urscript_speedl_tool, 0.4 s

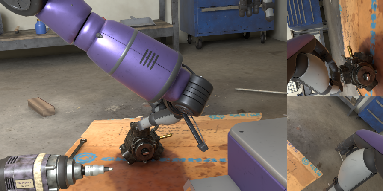R 395 140 1377, 0 100 0, -16 0 99, 168, tips 26 -19 216, 37 183 218, 7 183 219, -22 184 213, -49 181 180. L -20 448 1159, -71 52 47, -51 8 -86, 0, tips 28 -65 195, 32 -94 198, 12 -77 118, -18 -73 105, -38 -70 95. Camera 598, -2 30 96, 100 6 0

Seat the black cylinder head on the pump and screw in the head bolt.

speedl(in_tool([0.000, 0.000, 0.000, 0.00, 0.00, 0.00]), a=5) # right
rq_move(0) # right
set_thumb([0.000, 0.000, 0.000]) # right
set_index([0.000, 0.000, 0.000]) # right
set_middle([0.000, 0.000, 0.000]) # right
set_ring([0.000, 0.000, 0.000]) # right
set_little([0.000, 0.000, 0.000]) # right
speedl(in_tool([0.000, 0.000, 0.000, 0.00, 0.00, 0.00]), a=5) # left
rq_move(241) # left
set_thumb([0.003, 0.017, 0.000]) # left
set_index([-0.004, -0.025, 0.001]) # left
set_middle([-0.002, 0.002, 0.022]) # left
set_ring([0.001, 0.001, 0.013]) # left
set_little([0.001, 0.006, 0.014]) # left
